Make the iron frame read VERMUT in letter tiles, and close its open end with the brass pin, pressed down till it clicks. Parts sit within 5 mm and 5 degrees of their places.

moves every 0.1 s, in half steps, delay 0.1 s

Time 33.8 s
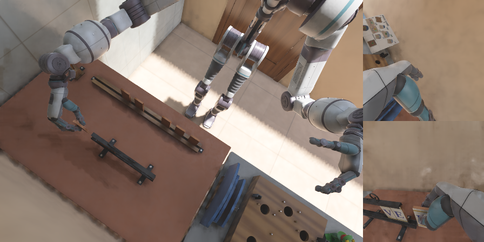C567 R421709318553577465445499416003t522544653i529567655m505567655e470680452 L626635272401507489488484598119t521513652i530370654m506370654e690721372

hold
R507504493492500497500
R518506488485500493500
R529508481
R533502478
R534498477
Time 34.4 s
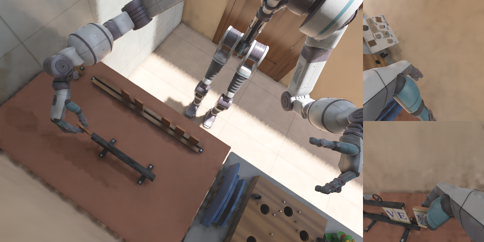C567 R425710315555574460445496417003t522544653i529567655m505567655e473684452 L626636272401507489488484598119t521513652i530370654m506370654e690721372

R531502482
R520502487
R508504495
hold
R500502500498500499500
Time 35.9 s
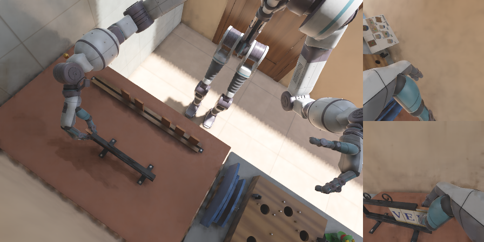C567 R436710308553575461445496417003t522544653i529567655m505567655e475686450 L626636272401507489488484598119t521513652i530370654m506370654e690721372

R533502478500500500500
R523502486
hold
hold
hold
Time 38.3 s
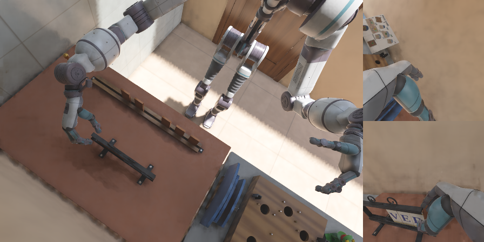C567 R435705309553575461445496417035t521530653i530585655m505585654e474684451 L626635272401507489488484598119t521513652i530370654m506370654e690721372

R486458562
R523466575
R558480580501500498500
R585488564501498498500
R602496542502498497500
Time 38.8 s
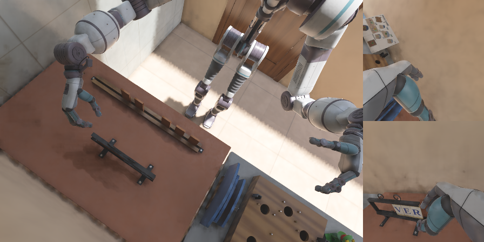C567 R439698324553575461445496417035t521530653i529586655m505585654e471682467 L626635272401507489488484598119t521513652i530370654m506370654e690721373

R610502514
R616508494
R616508482
R615508477501498498500
R613508476
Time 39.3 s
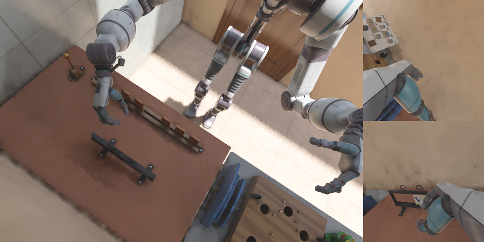C567 R470699325554575462445498416035t521530653i529586655m505585654e476687478 L626635272401507489488484598119t521513652i530370654m506370654e690721372

R612508477
R614508479499500497500
R614508479
R615508477501500498500
R614508479501498498500
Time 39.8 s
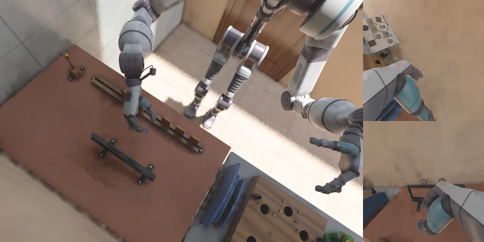C567 R499701320555575463445499416035t521530653i529586655m505585654e484697473 L626635272401507489488484598119t521513652i530370654m506370654e690721372

R614508478
R612510477
R610514485501500498500
R601520499
R581526514
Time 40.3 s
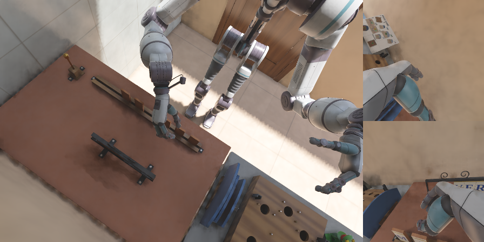C567 R526704316556574464446500416035t521530653i529586655m505585654e496707465 L626636272401507489488484598119t521513652i530370654m506370654e690721372

R557526523
R531522522
hold
hold
R498500499
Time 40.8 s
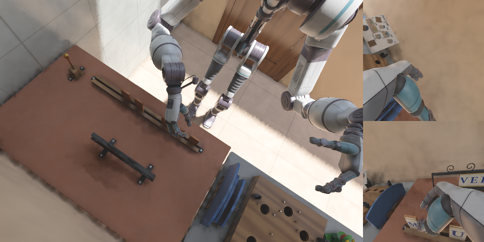C567 R534708320556574463446500416035t521530653i529586655m505585654e501710469 L626635272401507489488484598119t521513652i530370654m506370654e690721372

hold
hold
hold
R509512494t500503500i500496500m500496500
R520526487t500504500i500495500m500495500
R532538480i500495500m500495500
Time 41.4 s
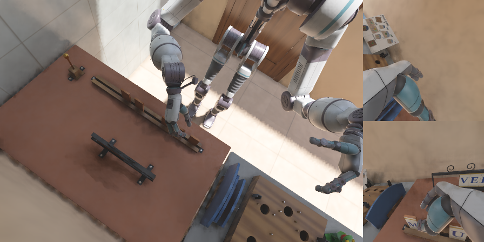C567 R535710319556574464446500416032t521532653i529584655m505583655e502711468 L626635272401507489488484598119t521513652i530370654m506370654e690721372

R535542480t500503500i500495500m500495500
R534544477t500503500i500495500m500495500
R533544478t500503500i500495500m500495500
R528538482t500503500i500495500m500495500
R523530486t500503500i500495500m500495500
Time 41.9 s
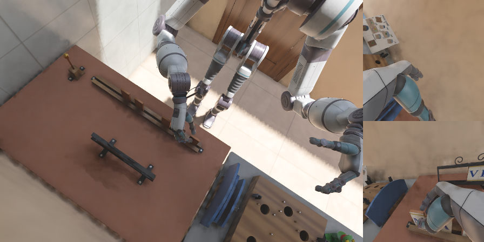C567 R543720314556574464446500416019t521536653i529576655m505576655e510716465 L626635272401507489488484598119t521513652i530370654m506370654e690721372

R514516493t500504500i500494500m500495500
Rt500504500i500494500m500495500
Rt500504501i500494500m500494500
Rt500504501i500494500m500494500
Rt500503499i500497499m501498499
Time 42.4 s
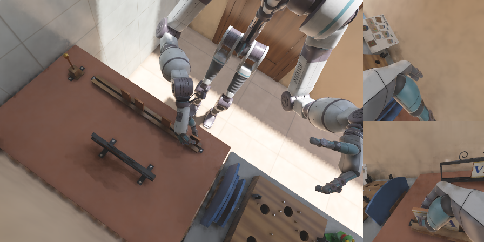C567 R546723312556574464446500416007t522540654i529568655m505568655e512717464 L626635272401507489488484598119t521513652i530370654m506370654e690721372

R500502500t501511496i500494497m501497498
Rt502519493i500490495m501495496
Rt502521492i500488494m500493496
Rt502520493i499486495m500492496
R500486500
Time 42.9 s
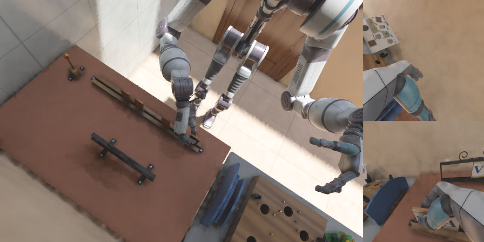C567 R546723312556574464446500416004t522543653i530566654m506568654e512717464 L626636272401507489488484598119t521513652i530370654m506370654e690721372

R500464500
R498438499
R497422498
R478426486e464480460
R449444465
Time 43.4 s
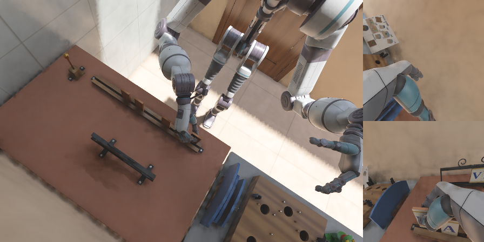C567 R546713312556574463445500416004t521543653i529566655m505567654e510716461 L626635272401507489488484598119t521513652i530370654m506370654e690721372

R417470456
R396486466
R385498490
R383500515
R383500529
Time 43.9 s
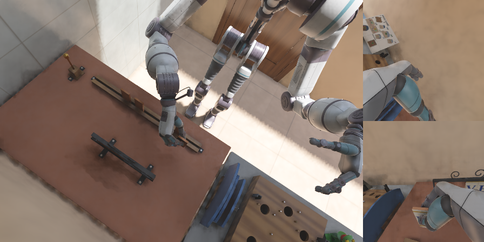C567 R523706305556574464446500416004t521543653i529566655m505567654e495707456 L626636271401507489488484598119t521513652i530370654m506370654e690721372

R385502535
R386502533
R384502532
R384502532500502500500
R384502532
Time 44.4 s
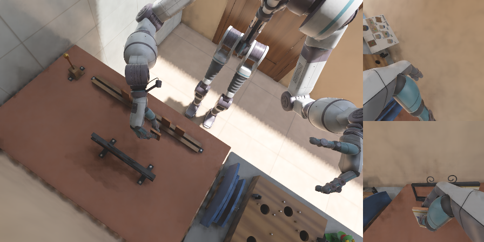C567 R494706313556574464446500416004t521543653i529566655m505567654e484697467 L626635272401507489488484598119t521513652i530370654m506370654e690721372

R387500531
R386500533
R386502533
R384502532
R385500530
